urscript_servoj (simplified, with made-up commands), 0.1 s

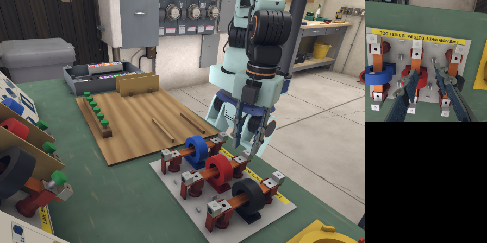R joints -38 32 14 98 -9 51 35, 371 384 142, 1 1 -100, -35 94 1, 38. Torso joints 412. Base. Camera 816 727 491, -50 -72 -48, -83 55 5
servoj([-0.6620, 0.5597, 0.2404, 1.7042, -0.1618, 0.8848, 0.6144])
rq_move(185)
set_torso([0.412])
set_base([0.000, 0.000, 0.0000])

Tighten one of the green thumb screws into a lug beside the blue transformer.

servoj([-0.4954, 0.5253, 0.2930, 1.7685, -0.1940, 0.8665, 0.2601])
rq_move(177)
set_base([0.000, 0.000, 0.0001])
